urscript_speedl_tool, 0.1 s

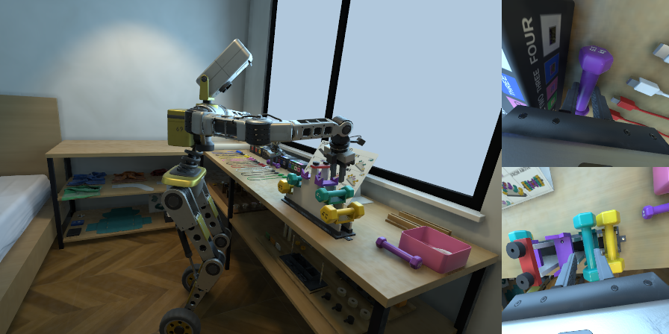R 354 255 921, 19 94 28, 45 17 -87, 32. L 206 449 1859, 2 93 37, -87 21 -46, 24. Base. Camera 471, 2 25 97, 100 -8 0

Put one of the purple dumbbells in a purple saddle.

speedl(in_tool([0.000, 0.000, 0.000, 0.00, 0.00, 0.00]), a=5) # right
rq_move(180) # right
speedl(in_tool([-0.011, -0.005, -0.046, 0.00, 0.00, 0.00]), a=5) # left
rq_move(254) # left
set_base([0.000, 0.000, 0.00])
